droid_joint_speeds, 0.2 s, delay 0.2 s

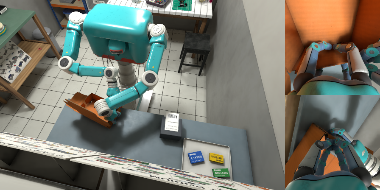R joints 74 9 -70 93 27 -84 105, 483 110 863, 65 24 -72, 76 -26 60, 1, tips 0 -7 124, 7 0 124, 0 7 125, -7 0 124. L joints 75 20 -59 55 77 -101 79, 527 110 810, -23 4 -97, -82 -55 17, 15, tips 0 11 121, 12 0 121, 0 -18 121, -18 0 122. Torso joints 376. Base. Camera 903 414 1747, -52 -16 -84, -26 96 -2

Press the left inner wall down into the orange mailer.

[-0.06, -0.02, -0.05, -0.06, -0.06, 0.06, 0.01, 1.00, 0.000, 0.070, -0.063, -0.102, 0.000, -0.098, 0.000, -0.104, -0.102, 0.104, 0.000, -0.096, 0.00, -0.01, 0.00, -0.01, 0.00, 0.00, -0.01, 1.00, 0.000, 0.000, 0.000, 0.000, 0.000, 0.000, 0.000, 0.000, 0.000, 0.000, 0.000, 0.000, -0.001, 0.000, 0.000, 0.00]
